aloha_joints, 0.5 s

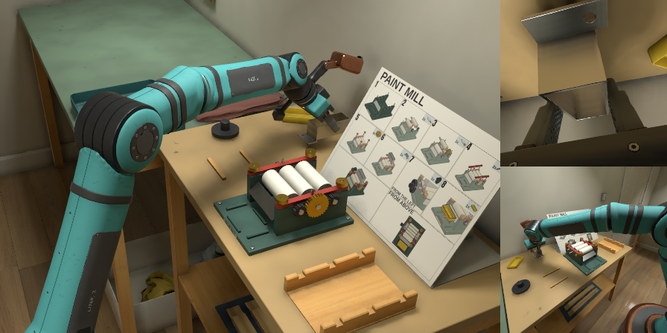R joints -42 24 80 -24 43 39, 813 594 56, 60 17 -78, -27 96 -1, 45. Camera 280 -737 844, 20 81 -55, 97 -23 1
[-0.733, 0.421, 1.392, -0.422, 0.750, 0.679, 0.40]

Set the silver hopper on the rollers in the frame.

[-0.569, 0.224, 1.485, 0.255, 0.885, -0.467, 0.31]
